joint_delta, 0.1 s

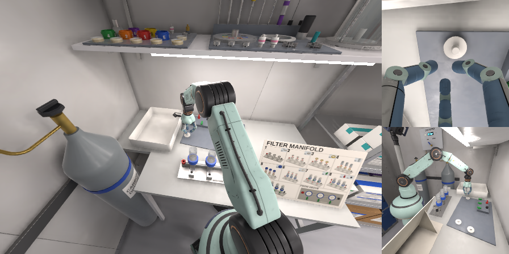R joints 11 48 73 1 55 62, 601 -118 89, -1 1 -100, 28 -96 -1, 25, tips 0 -22 147, 17 10 146, -18 10 145. Torso joints 318. Base. Camera 41 170 724, 63 -35 -69, -48 -87 0

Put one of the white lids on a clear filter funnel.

R496540450495500427504t500499500i502501501m498501501 B500500500
